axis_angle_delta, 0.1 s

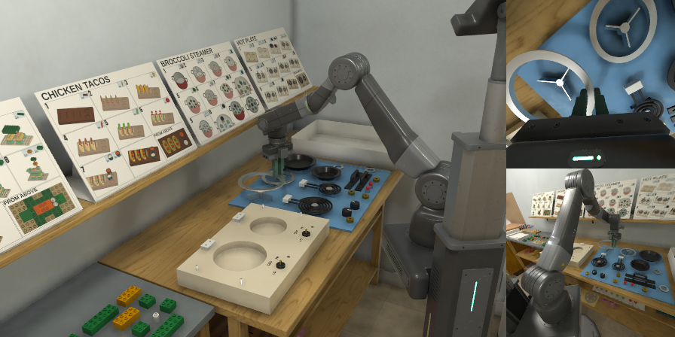R 471 445 95, 0 0 -100, 49 -87 0, 13. Base. Camera -1191 588 830, 92 -3 -39, -4 -100 -3

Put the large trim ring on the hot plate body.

position: -3.6 1.0 2.6; rotation: 0.09 0.02 1.00 2.1; gripper: 0.0
